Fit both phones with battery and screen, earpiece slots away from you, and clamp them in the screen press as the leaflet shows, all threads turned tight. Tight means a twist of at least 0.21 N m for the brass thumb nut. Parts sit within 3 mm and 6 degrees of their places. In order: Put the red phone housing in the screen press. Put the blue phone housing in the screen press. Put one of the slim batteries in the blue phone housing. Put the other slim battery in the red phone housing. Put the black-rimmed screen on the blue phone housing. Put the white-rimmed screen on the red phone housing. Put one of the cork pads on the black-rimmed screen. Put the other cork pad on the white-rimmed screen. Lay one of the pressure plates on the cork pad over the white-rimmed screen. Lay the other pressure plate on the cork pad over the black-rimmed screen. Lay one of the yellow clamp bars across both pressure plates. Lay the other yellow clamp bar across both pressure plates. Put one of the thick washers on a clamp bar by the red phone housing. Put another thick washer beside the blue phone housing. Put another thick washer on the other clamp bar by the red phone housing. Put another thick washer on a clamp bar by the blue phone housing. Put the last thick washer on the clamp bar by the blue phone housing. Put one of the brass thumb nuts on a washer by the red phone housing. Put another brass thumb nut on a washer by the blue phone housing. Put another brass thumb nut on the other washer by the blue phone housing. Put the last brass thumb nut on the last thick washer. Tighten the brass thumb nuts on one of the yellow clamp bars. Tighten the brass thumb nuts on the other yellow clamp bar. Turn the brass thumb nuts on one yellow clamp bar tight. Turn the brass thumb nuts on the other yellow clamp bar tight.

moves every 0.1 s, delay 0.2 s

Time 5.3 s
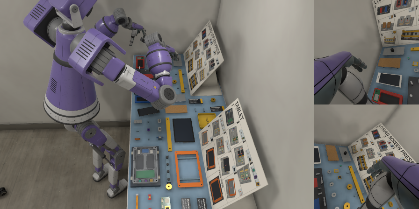C547 R509726534500600500572500570096t515488623i521606624m504606625r487607622e504708449 L468730593500600500429500430096t515512623i523394624m506394625r490460571e388722570

L500502500500501500500t500497501i500506501m500503500r500500497
L500512502500507500500t500492501i500511501m500508500
L500524505500514500500t500488501i501514501m500512500
L501538508500522500500t500488500i501511500m500512500
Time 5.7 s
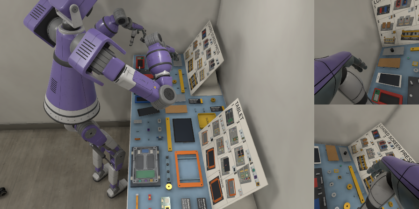C547 R509726534500600500572500570096t515488623i521606624m504606625r487607622e504708449 L468731594500600500426500433095t515509624i523401625m506397625r490460566e387722570

L501546510500527500500t500490500i500504500m500511500
L501551510500530500500t500495500i500503500m500505500
L501549509500529499500t500496500m500501500
L501546509500526499500t500491500i500506500m500502500r500499498
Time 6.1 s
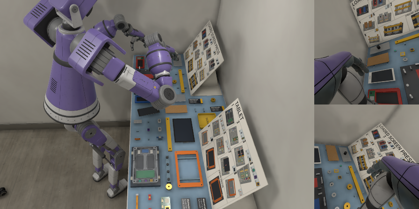C547 R509726534500600500572500570096t515488623i521606624m504606625r487607622e504708449 L469748597499600500408499462070t515496624i524411626m506411625r490460566e378723571

L501539508500522499500t500499500i500501500m500501500r500499500
L501529505500515499500i500499500
L500523503500510500500r500500501
L500512501
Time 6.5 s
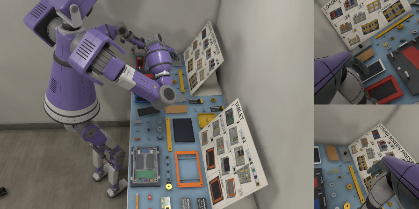C547 R509726534500600500572500570096t515488623i521606624m504606625r487607622e504708449 L469765600500600500400500492065t515492624i524413626m506412625r490459566e377721573

hold
L501500500
hold
L500502500
L500509500
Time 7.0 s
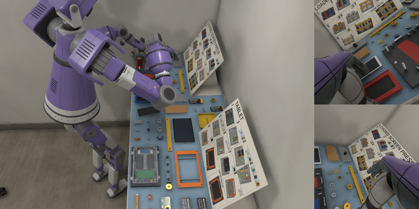C547 R509726534500600500572500570096t515488623i521606624m504606625r487607622e504708449 L469768600500600500400500496067t515494624i524412626m506412625r490459566e378721573

L500517500500501499500
L500519500
L500515500
L500509499
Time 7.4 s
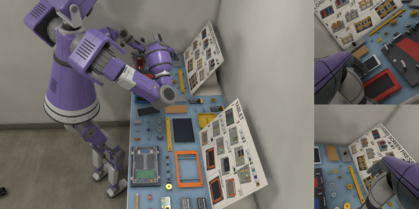C547 R509726534500600500572500570096t515488623i521606624m504606625r487607622e504708449 L469772600500600500400500497067t515494624i524412626m506412625r490459566e378722572

Lt500497500i500502500m500503500
Lt500491500i500508500m500508500
Lt500495500i500511500m500511500
Lt500501500i500504500m500505500
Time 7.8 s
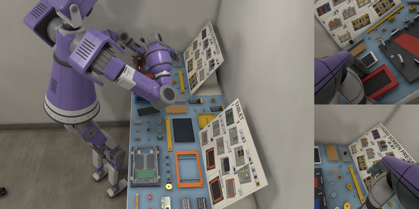C547 R509726534500600500572500570096t515488623i521606624m504606625r487607622e504708449 L469776600500600500400500497064t515492624i524414626m506414625r490459566e378723571

L500500500t500498500i500499500m500500499
Lt501491500i499500500m500500499r500500499
Lt501485499i499504499m500503499r500500497
Lt501486498i499506499m500505499
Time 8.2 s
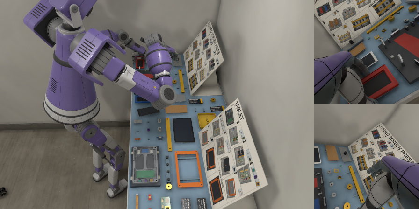C547 R509726534500600500572500570096t515488623i521606624m504606625r487607622e504708449 L469776600500600500400500497056t515490624i524419626m506419625r490459566e378723571

Li500508499m500507499r500500497
L500498500m500508499r500500497
L500489500t500488499
L500478499500501500500t500487499m500507499r500500497
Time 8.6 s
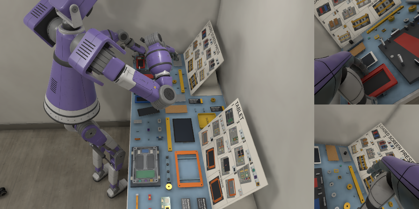C547 R509726534500600500572500570096t515488623i521606624m504606625r487607622e504708449 L469776600500600500400500497053t516487624i524419625m506419625r490459563e378723571

L501466495500505500500
L503461490500512500500t500486499m500506499r500499497
L505471484500521500500
L507487478500528501500
